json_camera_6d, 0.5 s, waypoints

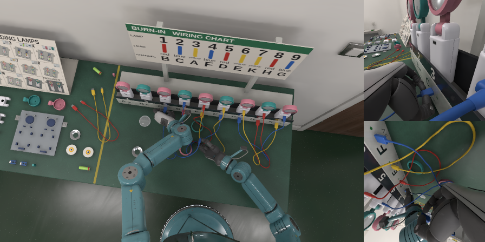R 75 78 1242, -68 -69 -26, -45 11 89, 1, tips 19 35 107, 18 57 108, 7 44 67. L -80 -50 1378, 6 -39 92, 98 18 1, 4, tips 17 -33 106, 19 -60 108, 6 -45 63. Base. Camera 1357, 1 -24 -97
{"right": {"position": [0.075, 0.078, 1.242], "rotation": [0.581, -0.719, 0.381, -0.446, 0.110, 0.888], "gripper": 0.001, "thumb": [0.019, 0.035, 0.107], "index": [0.018, 0.057, 0.108], "middle": [0.007, 0.044, 0.067]}, "left": {"position": [-0.080, -0.050, 1.378], "rotation": [0.169, -0.903, -0.396, 0.984, 0.181, 0.008], "gripper": 0.004, "thumb": [0.017, -0.033, 0.106], "index": [0.019, -0.060, 0.108], "middle": [0.006, -0.045, 0.063]}, "base": [0.000, 0.000, 0.000]}

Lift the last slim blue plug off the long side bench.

{"right": {"position": [0.075, 0.078, 1.243], "rotation": [0.581, -0.719, 0.381, -0.446, 0.110, 0.888], "gripper": 0.000, "thumb": [0.019, 0.037, 0.106], "index": [0.019, 0.055, 0.107], "middle": [0.007, 0.044, 0.067]}, "left": {"position": [-0.080, -0.052, 1.378], "rotation": [0.168, -0.903, -0.396, 0.984, 0.180, 0.008], "gripper": 0.018, "thumb": [0.017, -0.022, 0.108], "index": [0.017, -0.069, 0.108], "middle": [0.006, -0.044, 0.068]}, "base": [0.000, 0.000, 0.000]}
